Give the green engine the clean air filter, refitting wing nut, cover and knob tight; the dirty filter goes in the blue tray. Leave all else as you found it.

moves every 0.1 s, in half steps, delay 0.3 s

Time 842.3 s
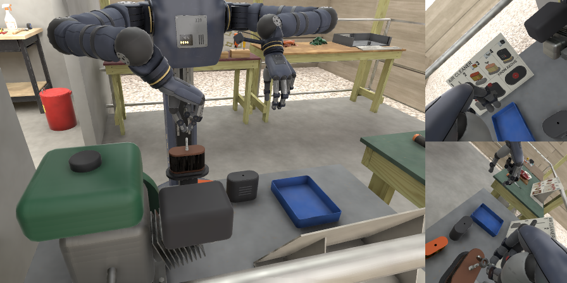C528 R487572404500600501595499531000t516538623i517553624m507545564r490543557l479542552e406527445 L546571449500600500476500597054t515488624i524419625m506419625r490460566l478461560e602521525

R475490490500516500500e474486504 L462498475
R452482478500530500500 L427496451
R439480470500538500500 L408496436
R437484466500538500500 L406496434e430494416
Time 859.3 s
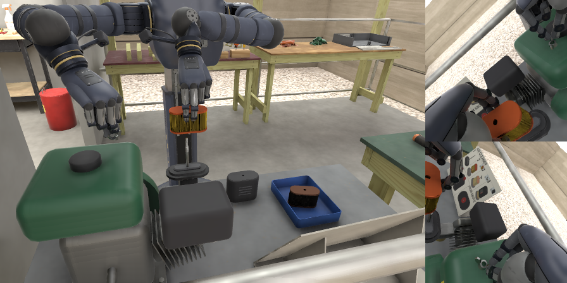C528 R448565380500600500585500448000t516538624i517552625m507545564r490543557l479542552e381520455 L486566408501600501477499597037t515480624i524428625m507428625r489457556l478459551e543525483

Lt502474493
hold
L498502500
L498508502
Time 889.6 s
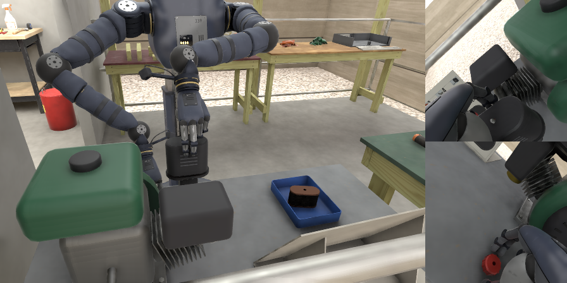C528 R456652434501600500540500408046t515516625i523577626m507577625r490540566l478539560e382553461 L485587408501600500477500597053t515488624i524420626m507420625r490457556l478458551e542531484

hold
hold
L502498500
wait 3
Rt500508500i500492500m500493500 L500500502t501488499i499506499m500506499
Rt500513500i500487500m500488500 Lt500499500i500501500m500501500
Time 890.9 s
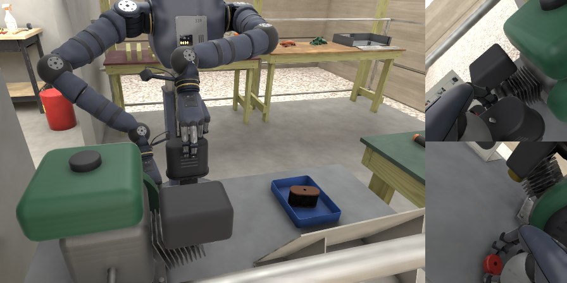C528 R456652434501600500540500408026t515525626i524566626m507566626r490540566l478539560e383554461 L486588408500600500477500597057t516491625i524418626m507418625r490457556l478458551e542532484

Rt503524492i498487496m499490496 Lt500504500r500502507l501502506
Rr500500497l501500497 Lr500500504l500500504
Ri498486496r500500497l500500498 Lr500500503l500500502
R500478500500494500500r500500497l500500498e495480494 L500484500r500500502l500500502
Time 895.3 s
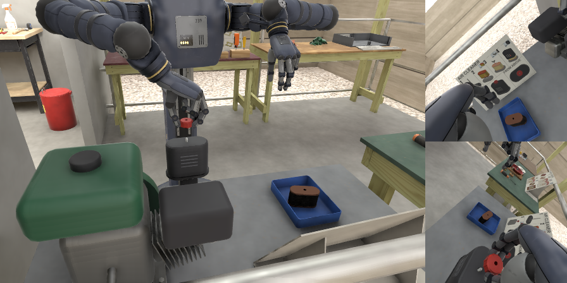C528 R486570407501600500597499523023t514527624i524565626m506565625r490543556l478541551e401514446 L550559459501600500476500597072t516497625i524410626m507410625r490460566l479461559e607520535

R498534502
R498528502
R500520500
R500516500
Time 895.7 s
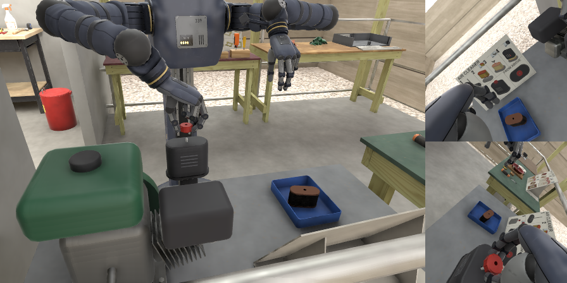C528 R485575407501600501597499523023t514527624i524565626m506565625r490543556l478541551e401517446 L550559459501600500476500597072t516497625i524410626m507410625r490460566l479461559e607520535

R500512500e506496497
R500510500e502496500
R500506500
hold
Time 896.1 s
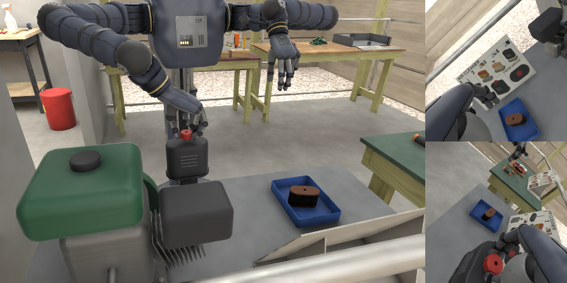C528 R485579408501600501597499523023t514527624i524565626m506565625r490543556l478541551e401518446 L550559459501600500476500597072t516497625i524410626m507410625r490460566l479461559e607520535

hold
hold
R500502500500504502500
R500502500500534502500
R498502500500566500500
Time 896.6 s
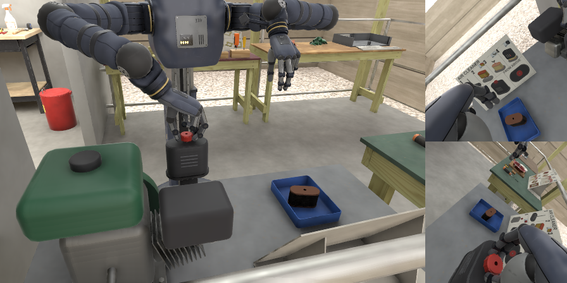C528 R486580408501600500597499523023t514527624i524565626m506565625r490543556l478541551e401518446 L550559459501600500476500597072t516497625i524410626m507410625r490460566l479461559e607520535

R498500500500574500500e471452515
R498500500500568500500
R498500500500564500500
R498500500500558500500
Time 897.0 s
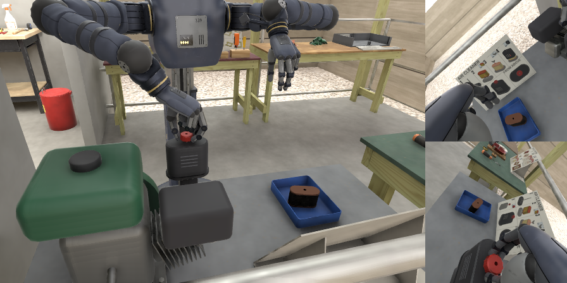C528 R486580408500600501600500491023t514527624i524565626m506565625r490543556l478541551e397515448 L550559459501600500476500597072t516497625i524410626m507410625r490460566l479461559e607520535

R498500500500554500500e519452506
R498500500500546500500e510476503
R498500500500526500500
hold
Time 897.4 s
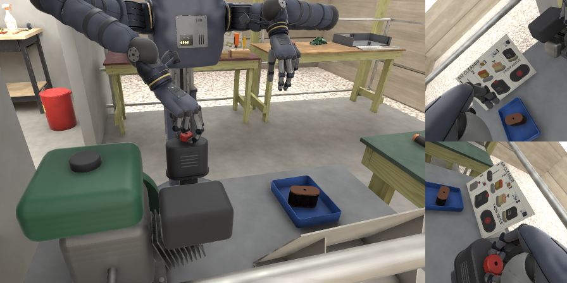C528 R486580408501600500582500443023t514527624i524565626m506565625r490543556l478541551e397500450 L551559459501600500476500597072t516497625i524410626m507410625r490460566l479461559e607520535

R498500500500502502500
hold
hold
R507500493t502514497i498490498m501494498e506510495
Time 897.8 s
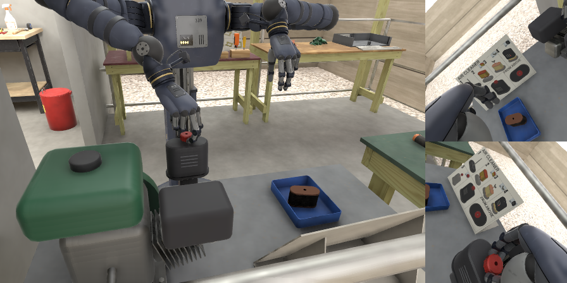C528 R486580408501600500575499434023t514527624i524565626m506565625r490543556l478541551e398499450 L550559459501600500476500597072t516497625i524410626m507410625r490460566l479461559e607519535

R517498488t501503500i500498500m500498500e511518491
R519498488t500501499i500502500m500502500e511512493
R521498490t500501499i500505500m499505500e511512493
R523500492t500503499i500507500m500506500
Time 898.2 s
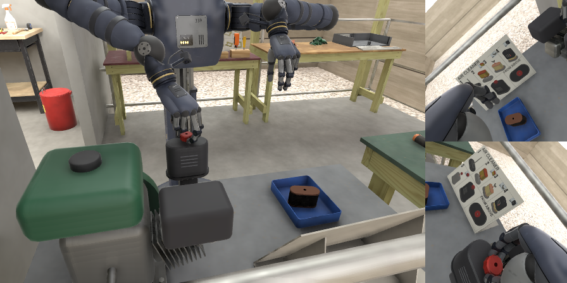C528 R486580407500600500575500434025t513523625i523562625m506563624r490543556l478541551e399501450 L550559460501600500476500597072t516497625i524410626m507410625r490460566l479461559e607520535

R526500494t501504499i500508500m500507500r500500501l500500501
R526498494t503499499i500514500m500513501r500498504
R525498492t505494500i500520500m500520501r500499503l501498505
R527500487t506496500r500498506l501499503
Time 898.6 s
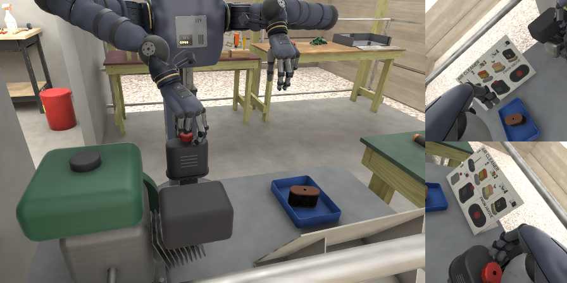C528 R489580406500600500575501434042t511511625i524568625m506568624r490543556l478541551e401503449 L550559459501600500476500597072t516497625i524410626m507410625r490460566l479461559e607519535

R525498486r500499505l501498506
R519498486r500500504
R513500487t498506500r500500502
R511500485t495507500r500500502l500500502
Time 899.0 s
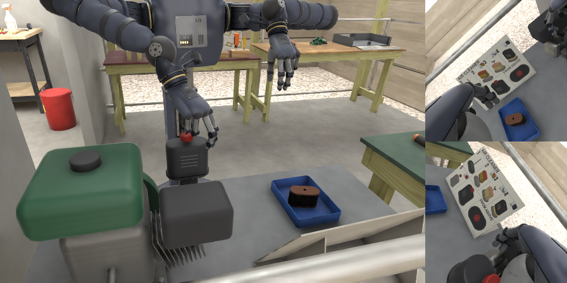C528 R494580404500600501575501434075t517499624i524588626m506588626r490541561l478540555e405503447 L550559459501600500476500597072t516497625i524410626m507410625r490460566l479461559e607519535

R507500485t493508500m501500500
R502500484t491508500
R498500482t490507500r500500501
R494500482t488505500
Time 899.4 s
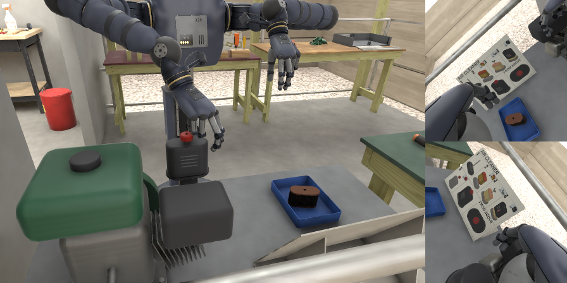C528 R497580402500600501575500434073t523501624i524589625m506589626r490540565l478539560e408504446 L551559459501600500476500597072t516497625i524410626m507410625r490460566l479461559e607519535

R490500483t486503500
R488502483t484500500
R485502487t484495499
R483504492t487491499
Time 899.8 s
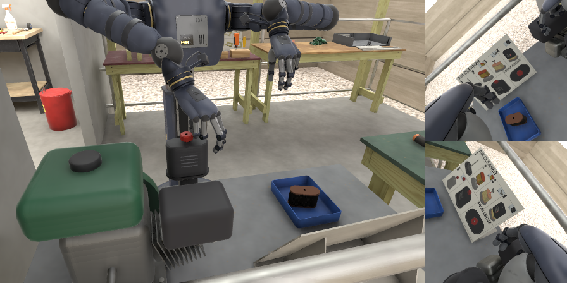C528 R497579400500600500575500433063t521511624i524589625m507589625r490540566l478539560e409505446 L551559459501600500476500597072t516497625i524410626m507410625r490460566l479461559e607519535

R484504496t492487499
R486502499t498486499
R488502501t502486499
R488500505t505488500
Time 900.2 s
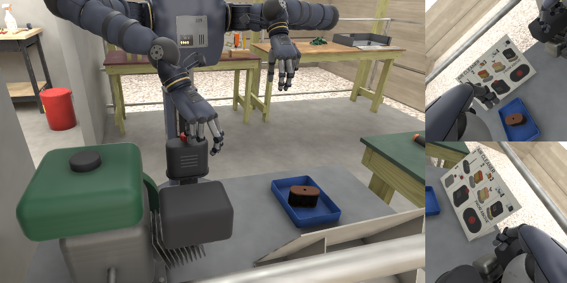C528 R495579397500600500575500434062t505512624i524589625m507589625r490540566l478539560e408505446 L551559459501600500476500597072t516497625i524410626m507410625r490460566l479461559e607519535

R491500507t507491500e492496503
R491500507t509493500e494494503
R493500509t510496500e492496503
R495498513t510498500e492496503
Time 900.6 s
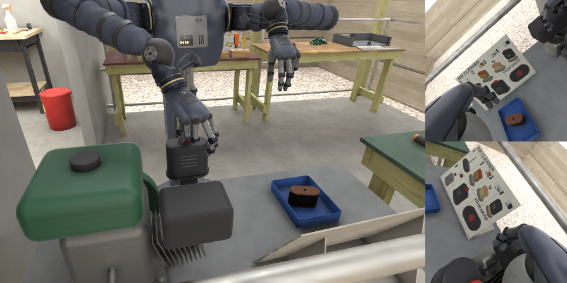C528 R492580397500600500575500434072t505502623i524589625m507589625r490540566l478539560e406506446 L550559459501600500476500597072t516497625i524410626m507410625r490460566l479461559e607519535

R497498512t510500501e492496503
R499498514t509501501e494496503
R501498514t509503501
R505498514t508504501
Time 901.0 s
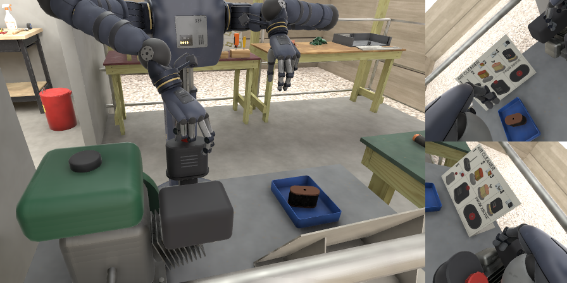C528 R490580399500600500575500434076t512498623i524589625m507589625r490540566l478539560e404505447 L550559459501600500476500597072t516497625i524410626m507410625r490460566l479461559e607519535

R507498513t507506501
R509498513t506507501
R511498511t505508501
R513498509t504509501
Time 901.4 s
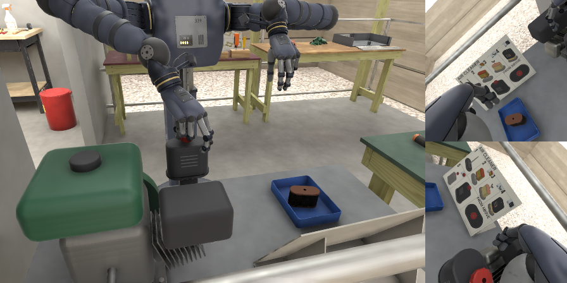C528 R490580401500600500575500434077t516498624i524589625m507589625r490540566l478539560e403504448 L550559459501600500476500597072t516497625i524410626m507410625r490460566l479461559e607520535

R515496507t503510500
R516496504t503511500
R516498502t502512500
R518496498t500512501
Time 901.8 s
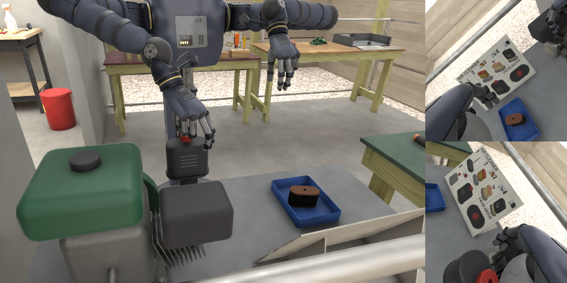C528 R491580403500600500575500434076t518499624i524589625m507589625r490540566l478539560e403504448 L550559459501600500476500597072t516497625i524410626m507410625r490460566l479461559e607520535

R518496496t497512501
R515498493t496512501
R511498489t494511500
R509498487t492510500
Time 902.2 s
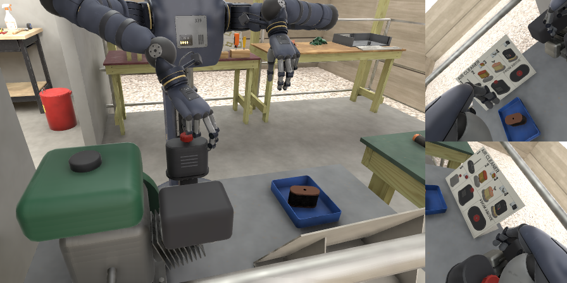C528 R493580404500600500575500434073t522501624i524589625m507589625r490540566l478539560e405504447 L550559459501600500476500597072t516497625i524410626m507410625r490460566l479461559e607520535

R507500485t490508500
R503500486t489504500
R499500486t489501499
R497500486t488497499
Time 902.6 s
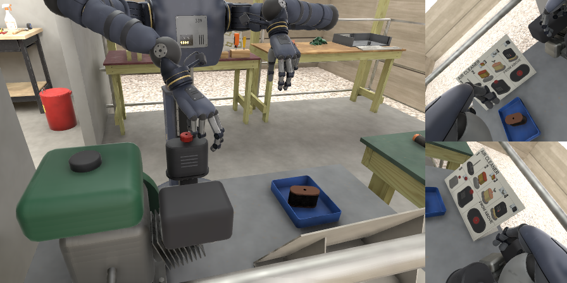C528 R496580403500600500575500434065t522510625i524589625m507589625r490540566l478539560e407504446 L551559459501600500476500597072t516497625i524410626m507410625r490460566l479461559e607520535

R495500484t488494499
R491502487t489491499
R489502489t491488499
R485502491t493485499
